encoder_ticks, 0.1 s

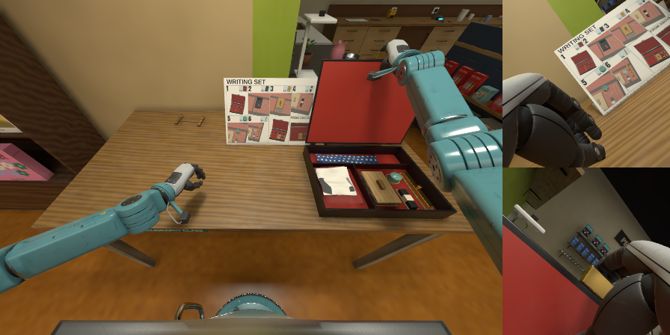R joints 82 27 -29 36 17 -23 19, 815 -457 1152, 70 -18 -69, 67 -18 72, 61, tips 15 9 125, 21 86 126, 4 84 125. L joints 32 56 -57 126 -11 -46 79, 491 174 906, 46 -24 -85, -85 13 -50, 4, tips 15 -37 124, 21 -57 126, 4 -56 125. Torso joints 310. Base. Head 0 49. Camera 145 0 1363, 66 0 -75, 0 -100 0
2976,2358,1719,2455,2244,1781,2261,61,15,9,125,21,86,126,4,84,125,2410,2690,1400,3478,1925,1527,2949,4,15,-37,124,21,-57,126,4,-56,125,310,0,0,2048,2049,2601

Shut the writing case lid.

2976,2356,1718,2449,2245,1785,2260,53,15,15,124,21,79,125,4,81,125,2410,2689,1400,3478,1925,1527,2948,4,15,-37,124,21,-56,125,4,-57,125,310,0,0,2048,2048,2601
